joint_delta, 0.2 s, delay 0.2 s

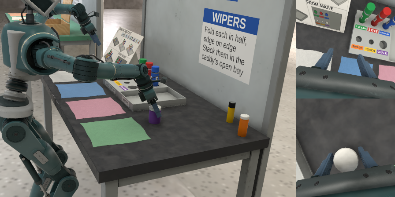R joints 101 75 -112 105 -110 61 -129, 501 -420 913, 41 -10 -90, -25 -97 0, 67. L joints 130 60 -104 130 -90 83 -111, 415 220 1106, 50 1 -86, 0 -100 0, 66. Torso joints 376. Base. Camera -168 -1684 1500, 41 84 -35, 90 -42 5

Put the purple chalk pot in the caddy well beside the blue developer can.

R500500500500500500500492
